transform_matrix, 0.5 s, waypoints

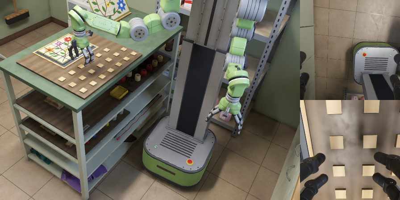R 372 -533 96, -1 -1 -100, 9 100 -1, 72, tips 18 -44 147, 18 44 147, -18 44 147, -18 -44 147. L 370 271 50, 0 0 -100, 0 -100 0, 126, tips 18 74 147, 18 -74 147, -18 -74 147, -18 74 147. Base. Camera 1449 356 1034, -69 -30 -66, -46 88 8
right matrix: -0.996 0.091 -0.006 0.372 0.091 0.996 -0.013 -0.533 0.005 -0.013 -1.000 0.096; gripper: 0.072; thumb: 0.018 -0.044 0.147; index: 0.018 0.044 0.147; middle: -0.018 0.044 0.147; ring: -0.018 -0.044 0.147
left matrix: 1.000 0.000 -0.002 0.370 0.000 -1.000 0.002 0.271 -0.002 -0.002 -1.000 0.050; gripper: 0.126; thumb: 0.018 0.074 0.147; index: 0.018 -0.074 0.147; middle: -0.018 -0.074 0.147; ring: -0.018 0.074 0.147
base: 0.000 0.000 0.000

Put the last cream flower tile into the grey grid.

right matrix: -0.996 0.090 -0.003 0.393 0.090 0.996 -0.004 -0.511 0.002 -0.004 -1.000 0.101; thumb: 0.018 -0.044 0.146; index: 0.018 0.044 0.146; middle: -0.018 0.044 0.146; ring: -0.018 -0.044 0.146
left matrix: 1.000 -0.001 0.000 0.370 -0.001 -1.000 0.000 0.271 0.000 0.000 -1.000 0.050
